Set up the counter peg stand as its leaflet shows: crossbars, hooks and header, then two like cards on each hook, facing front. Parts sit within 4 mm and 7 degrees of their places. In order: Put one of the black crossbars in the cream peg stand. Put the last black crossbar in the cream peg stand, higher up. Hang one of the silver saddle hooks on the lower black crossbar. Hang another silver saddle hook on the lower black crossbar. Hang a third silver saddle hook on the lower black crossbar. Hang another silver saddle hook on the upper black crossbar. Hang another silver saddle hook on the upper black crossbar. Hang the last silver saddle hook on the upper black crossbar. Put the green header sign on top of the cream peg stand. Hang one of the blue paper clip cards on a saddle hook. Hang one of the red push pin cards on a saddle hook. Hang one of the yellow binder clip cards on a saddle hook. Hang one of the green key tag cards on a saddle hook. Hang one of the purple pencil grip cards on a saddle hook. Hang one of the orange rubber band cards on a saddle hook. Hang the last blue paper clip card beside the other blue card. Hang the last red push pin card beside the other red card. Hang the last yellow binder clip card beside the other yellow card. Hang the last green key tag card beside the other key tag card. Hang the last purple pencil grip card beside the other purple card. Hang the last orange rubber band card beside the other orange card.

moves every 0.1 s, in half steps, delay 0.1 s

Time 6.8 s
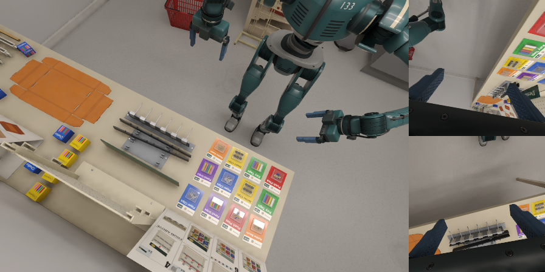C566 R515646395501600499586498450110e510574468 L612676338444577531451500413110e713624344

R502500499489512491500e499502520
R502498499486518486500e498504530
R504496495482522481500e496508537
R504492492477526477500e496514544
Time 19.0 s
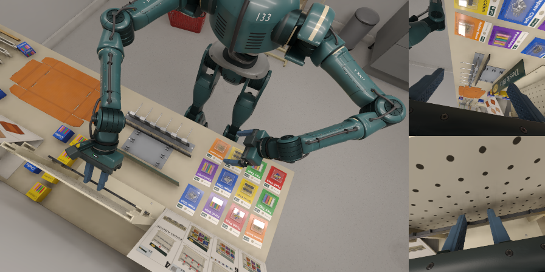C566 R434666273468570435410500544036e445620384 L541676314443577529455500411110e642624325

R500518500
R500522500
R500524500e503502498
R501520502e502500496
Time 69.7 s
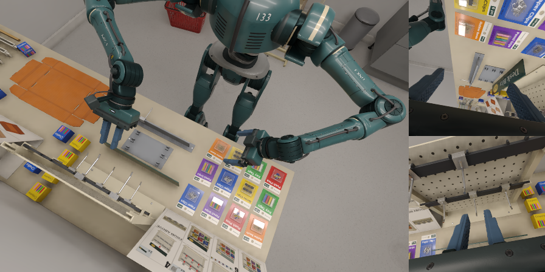C566 R445654305467570437410498544026e428611409 L541676314443577529454500411110e642624325

R511570582
R511572582500500500504
R511570582
R511570582500500500505
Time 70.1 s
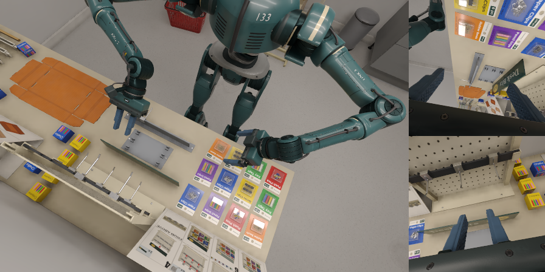C566 R447670323467570436410499544034e423618421 L541676314443577529454500411110e642624325

R511570582
R510570580500500500503e492528549
R510570580e493524548
R512572579
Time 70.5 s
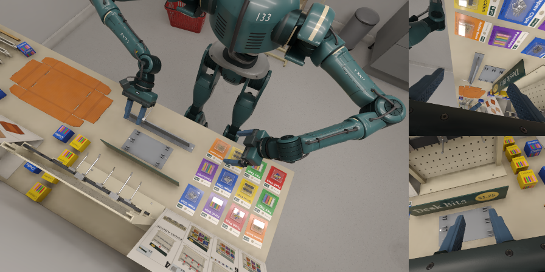C566 R450685341467569436410499544042e421624432 L541676314443577529455500411110e642624325

R514576572500500500500
R518580563
R518570548
R513552534500500500503
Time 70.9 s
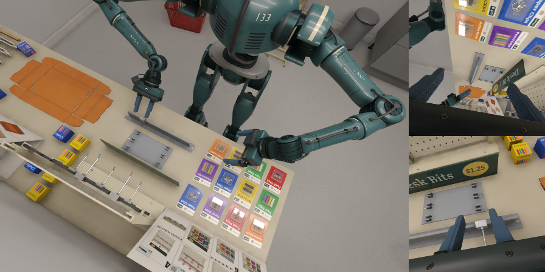C566 R453700354468569436410499544042e421631437 L541676314443577529455500411110e642624325

R507530517
hold
hold
hold
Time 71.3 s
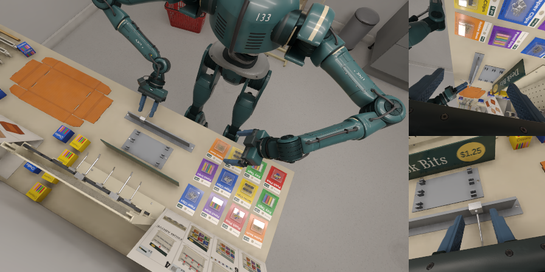C566 R455707359468569436410499544045e422635438 L541676314443577529455500411110e642624325

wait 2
R499520496500500500477
R497538492500500500469
R497536492
R498524497
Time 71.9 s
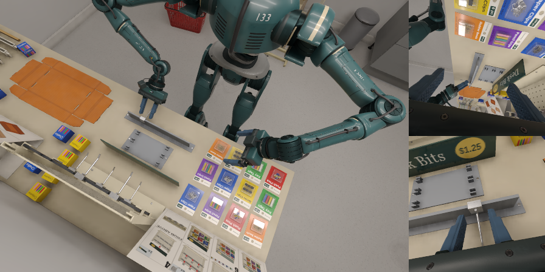C566 R454711358468569436410499544034e422637437 L541676314443577529455500411110e642624325

R500512500
R500504500
hold
R500500500500500500486
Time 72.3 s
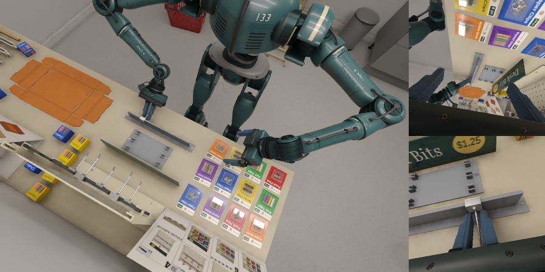C566 R454715357468569436410499544014e423638435 L541676314443577529455500411110e642624325

hold
hold
hold
hold
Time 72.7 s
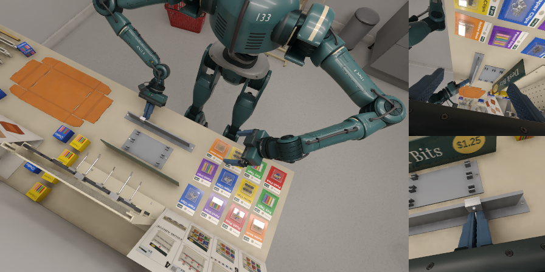C566 R454715357468569436410499544003e423638435 L541676314443577529455500411110e642624325

hold
R500476500
R499450498
R492426488
R484414472e491454508
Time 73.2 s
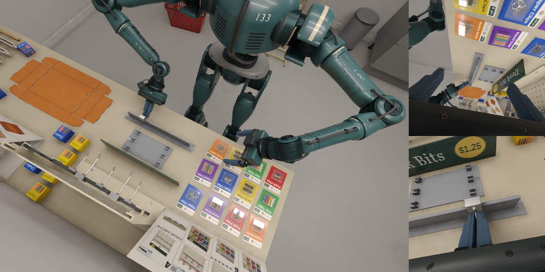C566 R454707357468570436410499544003e421634438 L541676314443577529454500411110e642624325

R473418456e493452497
R465426444
R462430439
R462428436
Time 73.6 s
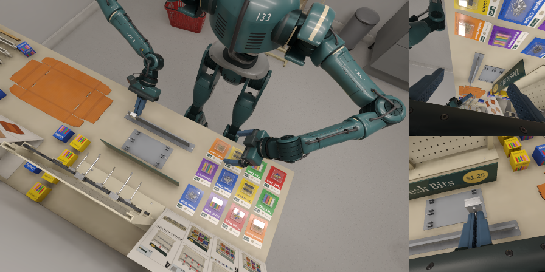C566 R447690347468569436410499544003e420624437 L541676314443577529455500411110e642624325

R462428436
R461430437502500499500
R461430437
R461428437
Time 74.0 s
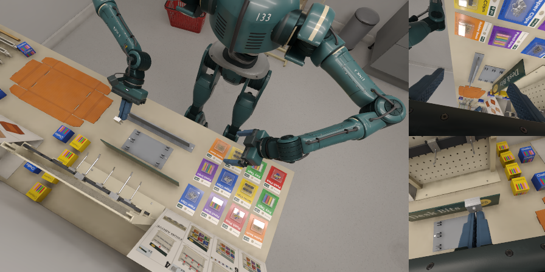C566 R440676335468570436410499544003e420619433 L541676314443577529455500411110e642624325

R462430439
R462428439e508464468
R462430439500500500500
R461430437
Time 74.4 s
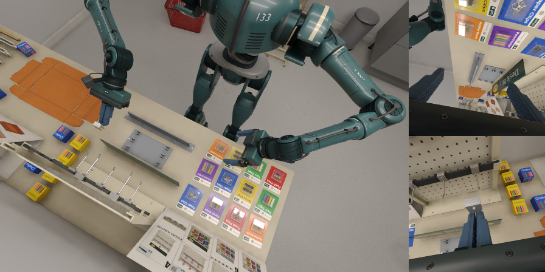C566 R430658320468570436410499544003e422610424 L541676314443577529455500411110e642624325

R461430437
R461430437500500500500
R460436433
R461448430500500500500
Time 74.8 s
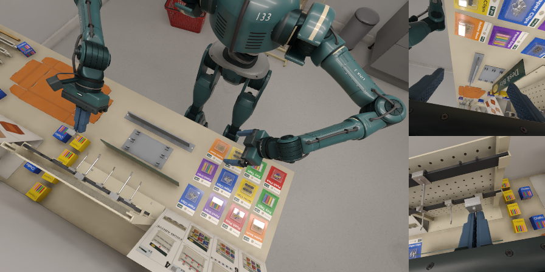C566 R423645307468571437410499544003e425606416 L541676314443577529455500411110e642624325

R465468437
R473488448
R484498472
R494500492
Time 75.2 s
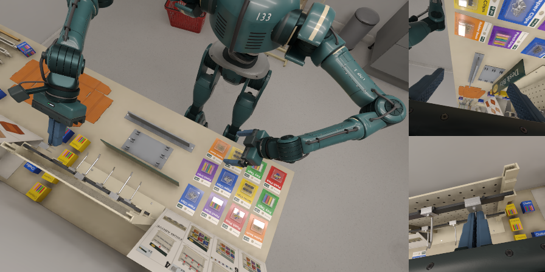C566 R415637293469571437410499544003e432605403 L541676314443577529455500411110e642624325

hold
hold
R496510493
R492518488501500502500
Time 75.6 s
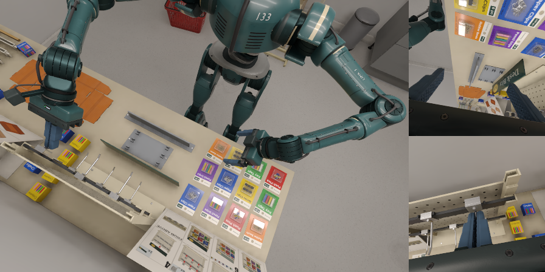C566 R414637292468570437410499544003e432605402 L541676314443577529454500411110e642624325

R492518488
R496512493
R498512497
R500514500e501498497
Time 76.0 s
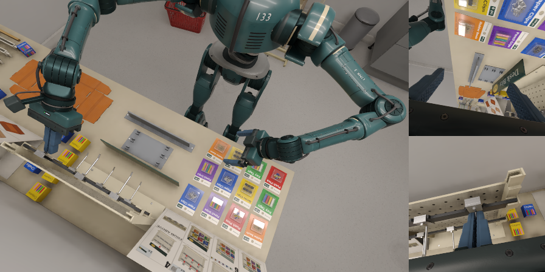C566 R413640290468571437410498544003e433606401 L541676314443577529455500411110e642624325

R500516500
R502516499
R501520502
R501518502
